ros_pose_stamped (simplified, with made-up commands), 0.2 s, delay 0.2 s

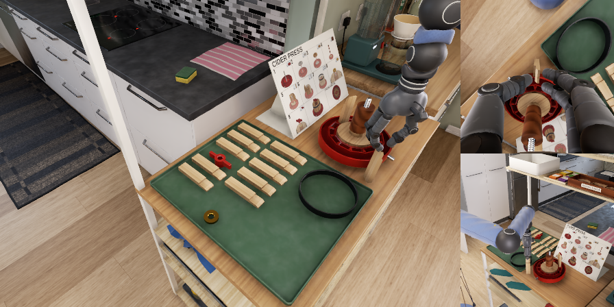R 597 -418 170, 0 0 -100, 50 87 0, 18, tips 0 -21 176, 15 19 178, -15 20 178. Base. Camera 296 295 736, 61 -38 -69, -53 -85 -1
pose: {position: {x: 0.5966, y: -0.4183, z: 0.1701}, orientation: {x: -0.258, y: -0.966, z: 0.002, w: 0.001}}
gripper: {position: 0.0176}
thumb: {thumb_x: 0.0000, thumb_y: -0.0208, thumb_z: 0.1764}
index: {index_x: 0.0152, index_y: 0.0190, index_z: 0.1781}
middle: {middle_x: -0.0152, middle_y: 0.0195, middle_z: 0.1782}
base: {forward: 0.0000, left: 0.0000, turn_left: 0.000}

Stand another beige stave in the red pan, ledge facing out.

pose: {position: {x: 0.5989, y: -0.4181, z: 0.1674}, orientation: {x: -0.268, y: -0.963, z: 0.001, w: 0.002}}
gripper: {position: 0.0177}
thumb: {thumb_x: 0.0000, thumb_y: -0.0211, thumb_z: 0.1765}
index: {index_x: 0.0152, index_y: 0.0193, index_z: 0.1783}
middle: {middle_x: -0.0152, middle_y: 0.0198, middle_z: 0.1776}
